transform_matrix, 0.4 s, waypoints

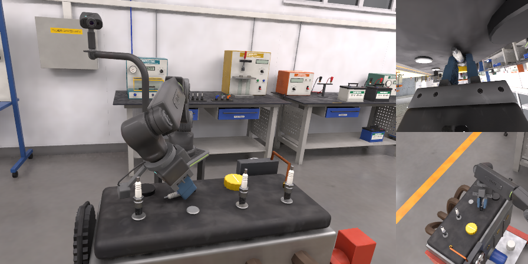R 438 303 21, -52 24 -82, -43 -90 0, 20. Camera 898 594 330, -83 -47 -30, -51 86 5
matrix: 0.739 -0.426 -0.522 0.438 -0.350 -0.905 0.243 0.303 -0.576 0.003 -0.817 0.021; gripper: 0.020

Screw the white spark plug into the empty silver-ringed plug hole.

matrix: 0.878 -0.394 -0.272 0.436 -0.376 -0.919 0.120 0.304 -0.298 -0.003 -0.955 0.050; gripper: 0.014
